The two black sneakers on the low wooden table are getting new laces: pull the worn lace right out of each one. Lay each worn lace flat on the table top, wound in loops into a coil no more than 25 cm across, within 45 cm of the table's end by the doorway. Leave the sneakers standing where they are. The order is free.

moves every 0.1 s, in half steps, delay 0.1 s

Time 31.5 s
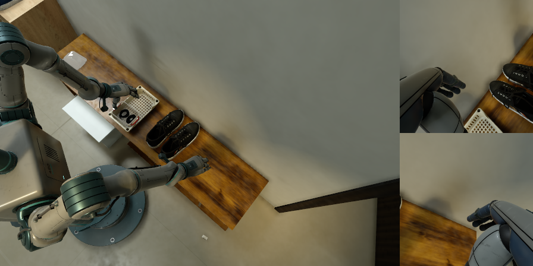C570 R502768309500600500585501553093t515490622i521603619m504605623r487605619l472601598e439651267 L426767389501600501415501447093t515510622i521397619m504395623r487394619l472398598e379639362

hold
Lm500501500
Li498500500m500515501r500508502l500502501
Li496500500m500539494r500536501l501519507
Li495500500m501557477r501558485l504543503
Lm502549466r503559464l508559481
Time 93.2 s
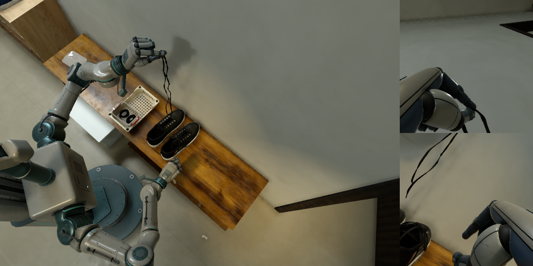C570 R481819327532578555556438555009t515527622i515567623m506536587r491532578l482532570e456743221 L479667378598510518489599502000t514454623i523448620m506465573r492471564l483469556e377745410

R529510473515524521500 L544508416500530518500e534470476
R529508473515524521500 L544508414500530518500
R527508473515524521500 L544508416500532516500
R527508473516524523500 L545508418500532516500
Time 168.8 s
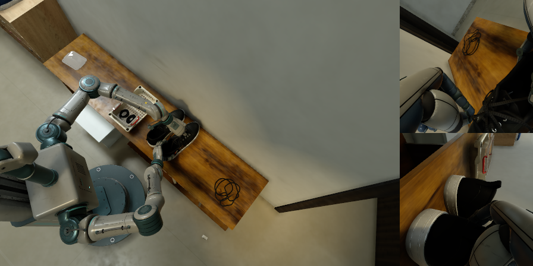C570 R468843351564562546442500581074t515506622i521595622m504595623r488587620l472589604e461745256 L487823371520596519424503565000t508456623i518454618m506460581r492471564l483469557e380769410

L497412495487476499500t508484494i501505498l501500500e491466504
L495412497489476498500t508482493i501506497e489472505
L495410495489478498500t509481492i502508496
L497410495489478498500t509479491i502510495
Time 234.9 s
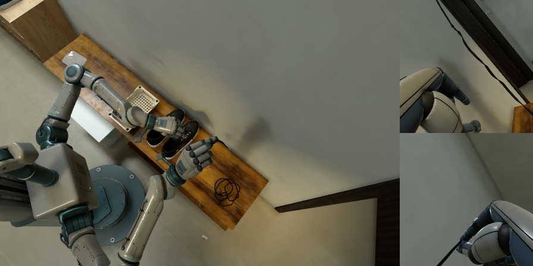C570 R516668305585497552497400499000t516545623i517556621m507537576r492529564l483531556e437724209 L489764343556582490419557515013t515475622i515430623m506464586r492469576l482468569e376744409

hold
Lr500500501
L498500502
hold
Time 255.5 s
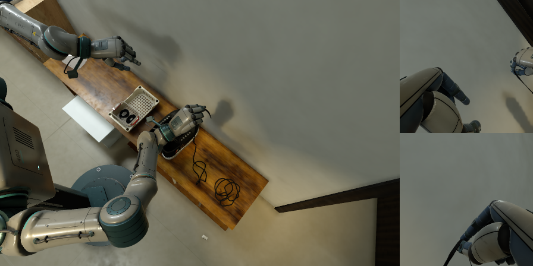C570 R510706348577545546539411523000t516545623i517557621m507537576r492529564l483531556e462652253 L452678376550587506414550489013t515475622i515430623m506464587r492469578l482467570e331660414

hold
hold
hold
hold
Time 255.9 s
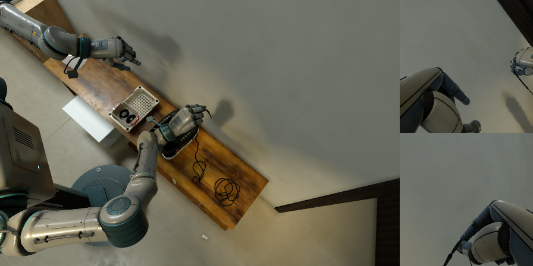C570 R510706348577545546539411523000t516545623i517557621m507537576r492529564l483531556e462652253 L452678376550587506414550489013t515475622i515430623m506464587r492469578l482467570e331660414

hold
hold
hold
hold
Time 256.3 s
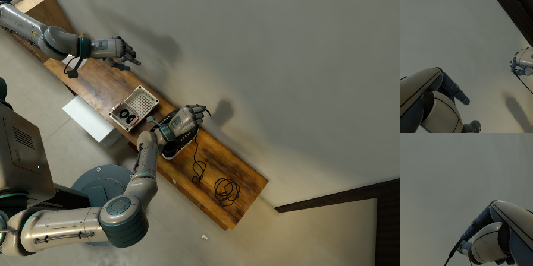C570 R510706348577545546539411523000t516545623i517557621m507537576r492529564l483531556e462652253 L452678376550587506414550489013t515475622i515430623m506464587r492469578l482467570e331660414

hold
hold
hold
hold
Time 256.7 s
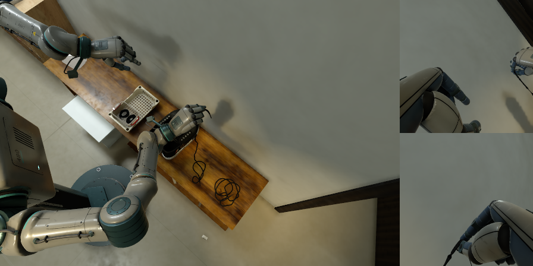C570 R510706348577545546539411523000t516545623i517557621m507537576r492529564l483531556e462652253 L452678376550587506414550489013t515475622i515430623m506464587r492469578l482467570e331660414

hold
hold
hold
hold
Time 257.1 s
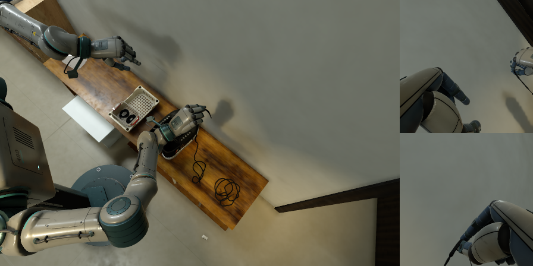C570 R510706348577545546539411523000t516545623i517557621m507537576r492529564l483531556e462652253 L452678376550587506414550489013t515475622i515430623m506464587r492469578l482467570e331660414

hold
hold
hold
hold
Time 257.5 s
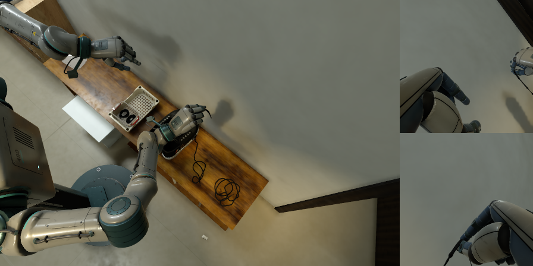C570 R510706348577545546539411523000t516545623i517557621m507537576r492529564l483531556e462652253 L452678376550587506414550489013t515475622i515430623m506464587r492469578l482467570e331660414

hold
L500502500
R500498500 L500504500
Re499502496 L500508500e500510500
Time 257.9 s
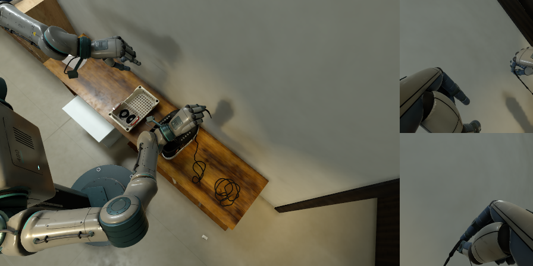C570 R510706348577545546539411523000t516545623i517557621m507537576r492529564l483531556e462652253 L452678376550587506414550489013t515475622i515430623m506464587r492469578l482467570e331660414

L500510500e500514500
L500512500e500514500
R500498500 L500512500e500512500
Re499506494 L500516500e500516500
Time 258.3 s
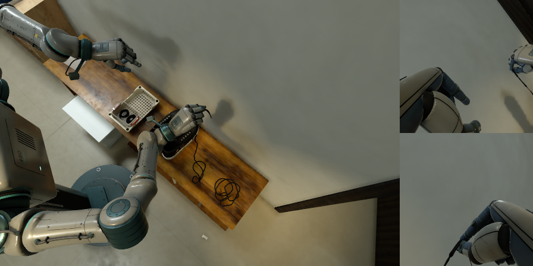C570 R510705348577545546539411523000t516545623i517557621m507537576r492529564l483531556e462652252 L452681376550587506414550489013t515475622i515430623m506464587r492469578l482467570e331663414

Re498508492 L500518500e500520500
Re498510490 L500520500e500522500
Re498510490 L500522500e500524500
Re496510491 L500526500e500526500
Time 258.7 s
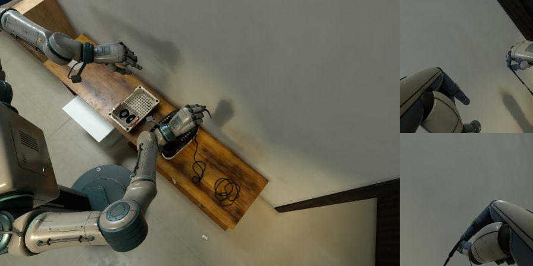C570 R510705348577545546539411523000t516545623i517557621m507537576r492529564l483531556e462654250 L452685376550587506414550489013t515475622i515430623m506464587r492469578l482467570e331667414

Re496512491 L500528500e500526500
Re495514489 L500528500e500528500
Re495514489 L500530500e500530500
R500498500e495516487 L500532500e500534500
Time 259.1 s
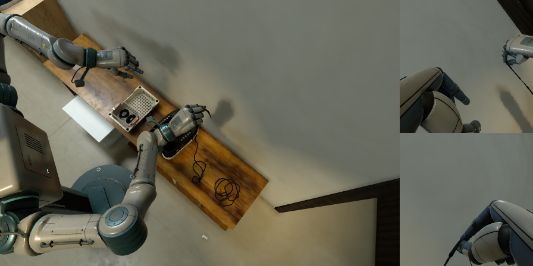C570 R510705348577545546539411523000t516545623i517557621m507537576r492529564l483531556e461657248 L452692376550587506414550489013t515475622i515430623m506464587r492469578l482467570e331672414

Re495516487 L500534500e500534500
Re495518487 L500538500e500536500
Re493520487 L500536500e500538500
Re493520485 L500538500e500540500
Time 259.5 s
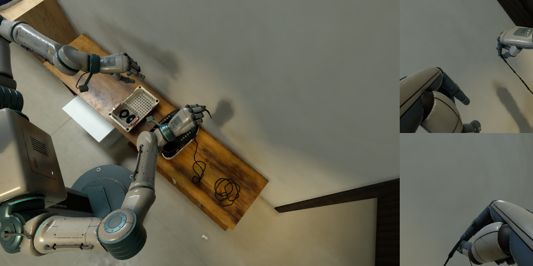C570 R510705348577545546539411523000t516545623i517557621m507537576r492529564l483531556e460661246 L452698376550587506414550489013t515475622i515430623m506464587r492469578l482467570e331680414

Re493522485 L500540500e500540500
Re493522485 L500542500e500540500
Re491522488 L500542500e500542500
Re491524488 L500544500e500542500
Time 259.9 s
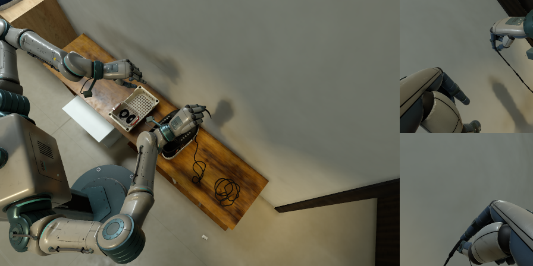C570 R510705348577545546539411523000t516545623i517557621m507537576r492529564l483531556e458666243 L452707376550587506414550489013t515475622i515430623m506464587r492469578l482467570e331689414

Re491526486 L500544500e500542500
Re491526486 L500544500e500544500
Re491526488 L500544500e500544500
Re491526488 L500546500e500542500
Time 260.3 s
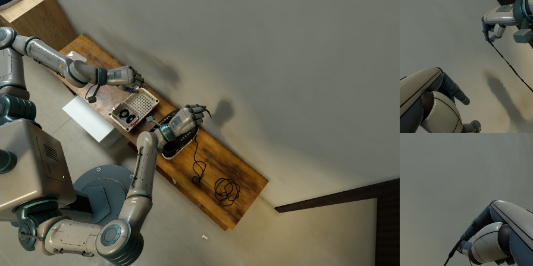C570 R510705348577545546539411523000t516545623i517557621m507537576r492529564l483531556e456671240 L452718376550587506414550489013t515475622i515430623m506464587r492469578l482467570e331698414

Re491526490 L500548500e500542500
R498500500e491526490 L500546500e500542500
Re490524490 L500540500e500540500
Re490526490 L500538500e500540500
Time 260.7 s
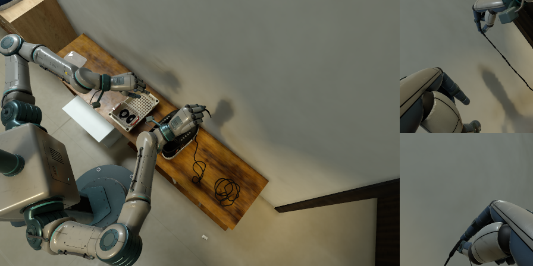C570 R510705348577545546539411523000t516545623i517557621m507537576r492529564l483531556e454677238 L452728376550587506414550489013t515475622i515430623m506464587r492469578l482467570e331708414

Re490528490 L500542500e500542500
Re490530490 L500544500e500544500
Re490530492 L500544500e500544500
Re490530492 L500544500e500544500
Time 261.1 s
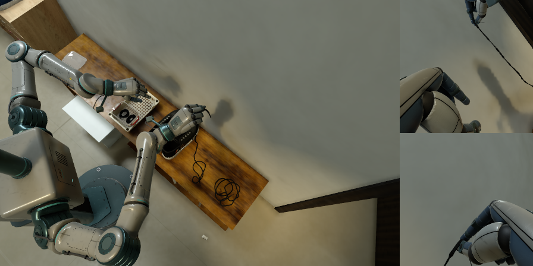C570 R510705348577545546539411523000t516545623i517557621m507537576r492529564l483531556e452683236 L452738376550587506414550489013t515475622i515430623m506464587r492469578l482467570e331717414

Re490530492 L500542500e500544500
Re490530492 L500544500e500544500
Re490530494 L500544500e500542500
Re490530494 L500542500e500542500
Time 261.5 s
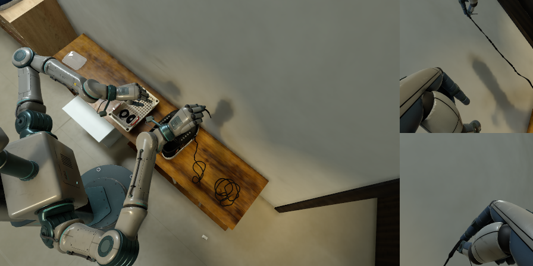C570 R510705348577545546539411523000t516545623i517557621m507537576r492529564l483531556e450690235 L452747376549587506414550489013t515475622i515430623m506464587r492469578l482467570e331727414

Re491530496 L500542500e500544500
Re491530496 L500542500e500542500
R500502500e491530496 L500540500e500540500
Re491530498 L500538500e500540500
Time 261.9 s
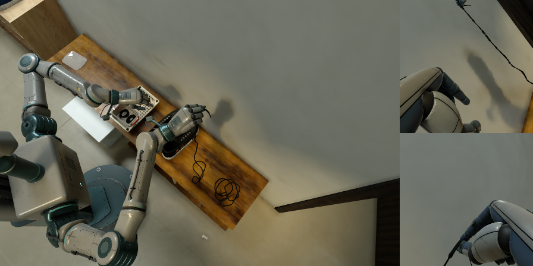C570 R510705348577545546539411523000t516545623i517557621m507537576r492529564l483531556e448697234 L452755376549587506414550489013t515475622i515430623m506464587r492469578l482467570e331736414

Re491530498 L500538500e500540500
Re491530498 L500534500e500538500
Re489530498 L500534500e502540500
Re492528500 L500530500e502538500
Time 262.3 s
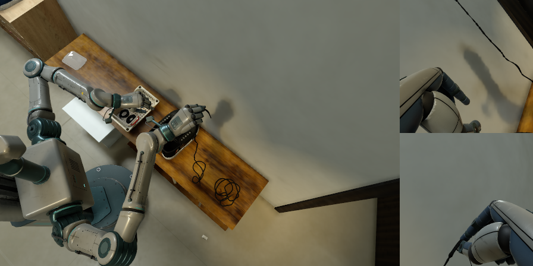C570 R510705348577545546539411523000t516545623i517557621m507537576r492529564l483531556e446703234 L452764376550587506414550489013t515475622i515430623m506464587r492469578l482467570e331745414

R498500500e494524499 L500530500e500532500
Re494520499 L500528500e500526500
Re494518499 L500526500e500526500
Re494518501 L500524500e500524500
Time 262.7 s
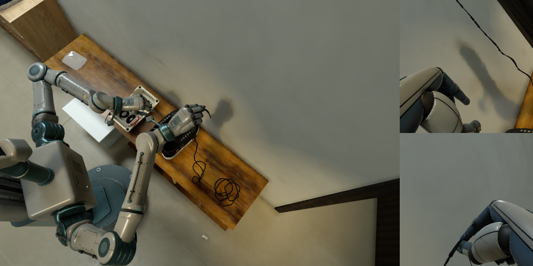C570 R510705348577545546539411523000t516545623i517557621m507537576r492529564l483531556e445709234 L452770376550587506414550489013t515475622i515430623m506464587r492469578l482467570e331752414

Re496516501 L500524500e500522500
Re496514501 L500518500e500520500
Re496512499 L500518500e500516500
Re496512501 L500514500e500514500
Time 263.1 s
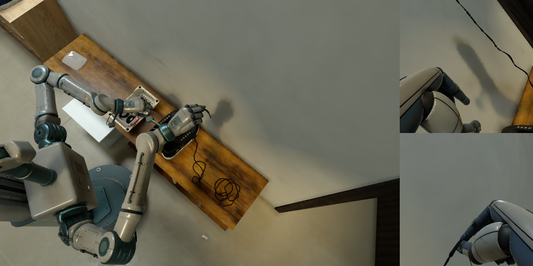C570 R510705348577545546539411523000t516545623i517557621m507537576r492529564l483531556e443712235 L452775376550587506414550489013t515475622i515430623m506464587r492469578l482467570e331757414

L500512500e500512500
R500502500 L500512500e500510500
L500508500e500508500
L500506500
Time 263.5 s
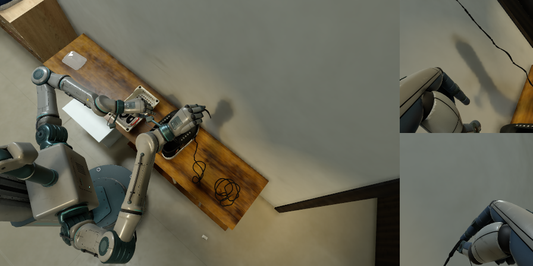C570 R510705348577545546539411523000t516545623i517557621m507537576r492529564l483531556e443714235 L452778376550587506414550489013t515475622i515430623m506464587r492469578l482467570e331760414

hold
hold
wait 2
R482514492498500500500
R461526482498498502500
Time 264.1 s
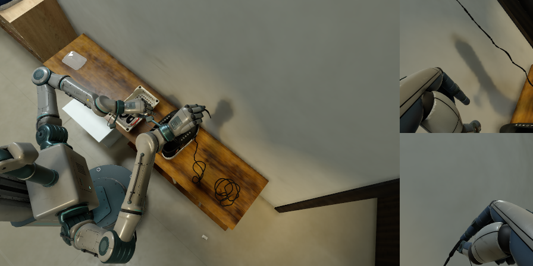C570 R510705348577545546539411523000t516545623i517557621m507537576r492529564l483531556e443715235 L452778376550587506414550489013t515475622i515430623m506464587r492469578l482467570e331760414

R445534467499500504500
R436544455497500505500
R439552440497500505500
R448554426497500505500e484530422
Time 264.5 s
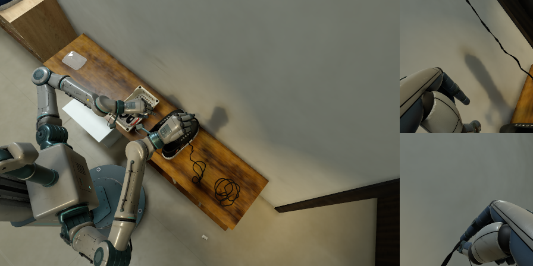C570 R499713341575547546540412524000t516545623i517557621m507537576r492529564l483531556e439715226 L452778376550587506414550489013t515475622i515430623m506464587r492469578l482467570e331760414

R464556414497500505500e486548413
R479556408495500505500e485564409
R497556406495500505500e492590410
R514554409497500505500e489604414
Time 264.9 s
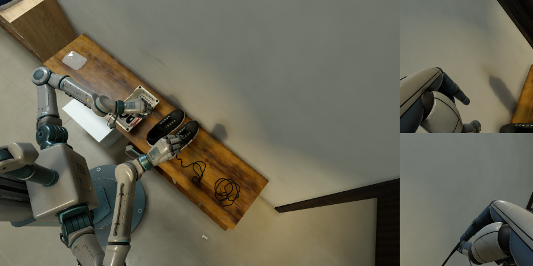C570 R490725323574550545543414526000t516545623i517557621m507537576r492529564l483531556e436724208 L452778376550587506414550489013t515475622i515430623m506464587r492469578l482467570e331760414

R533556410497500507500e479606427
R545556418495500507500
R560554431
R573554442497500505500
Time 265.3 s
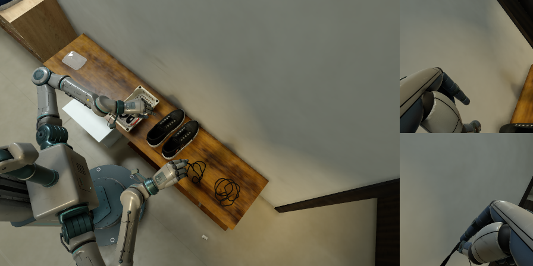C570 R496737304572554544546416528000t516545623i517557621m507537576r492529564l483531556e432747191 L452778376550587506414550489013t515475622i515430623m506464587r492469578l482467570e331760414

R582556457497500505500
R588554472497500505500
R592554491497500505500
R592552508497500505500
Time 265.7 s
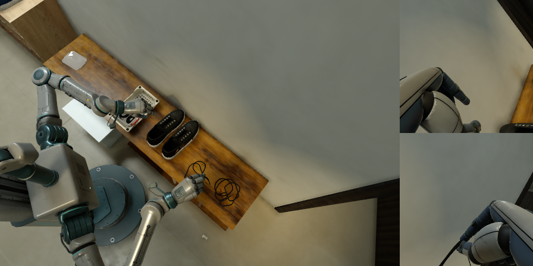C570 R511747295570557543549418530000t516545623i517557621m507537576r492529564l483531556e430756188 L452778376550587506414550489013t515475622i515430623m506464587r492469578l482467570e331760414

R590552525499502504500
R583552541498502502500
R573552557497500503500
R561552570499500504500
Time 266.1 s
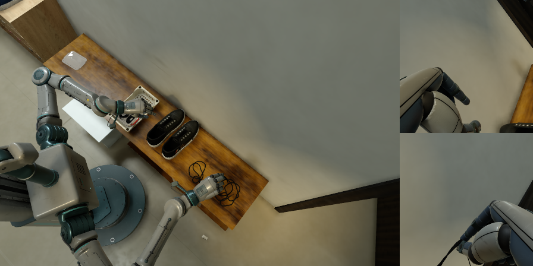C570 R533761298568561541552421532000t516545623i517557621m507537576r492529564l483531556e440747198 L452778376550587506414550489013t515475622i515430623m506464587r492469578l482467570e331760414

R546552584499500504500
R531552589498500502500
R513550595498500502500
R497550595499502504500e537506582
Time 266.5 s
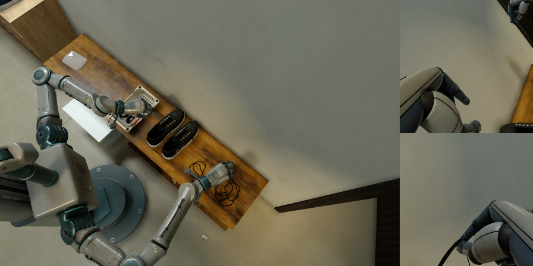C570 R544773315566564540554423534000t516545623i517557621m507537576r492529564l483531556e453744216 L452778376549587507414550489013t515475622i515430623m506464587r492469578l482467570e331760414

R478550593499502504500
R463552588497500503500
R448554577497500503500
R433554566498500502500
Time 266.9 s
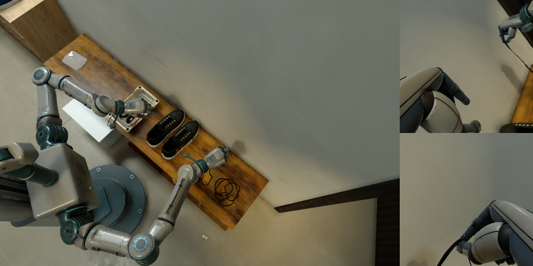C570 R541783333564566539557425534000t516545623i517557621m507537576r492529564l483531556e459745233 L452778376549587507414550489013t515475622i515430623m506464587r492469578l482467570e331760414

R423554548499500504500e508510533
R415556532497500505500e505510521
R412558512497500505500e503506512
R411560496497500505500e502508502
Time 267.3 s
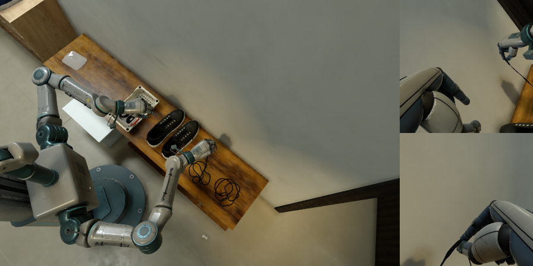C570 R524797346562569538559428536000t516545623i517557621m507537576r492529564l483531556e461747241 L452778376549587506414550489013t515475622i515430623m506464587r492469578l482467570e331760414

R417560476497500505500
R423560460497500505500
R435562447495500505500
R447564436495500505500
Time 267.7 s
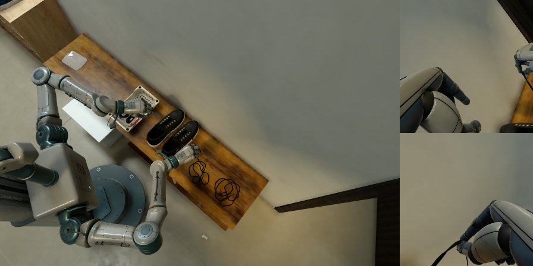C570 R507808343560572536561430537000t516545623i517557621m507537576r492529564l483531556e461748240 L452778376550587506414550489013t515475622i515430623m506464587r492469578l482467570e331760414

R464566424497500505500e495526450
R481568416497500505500e492530436
R504566417497500507500e487526435
R525566422497500507500e485526444
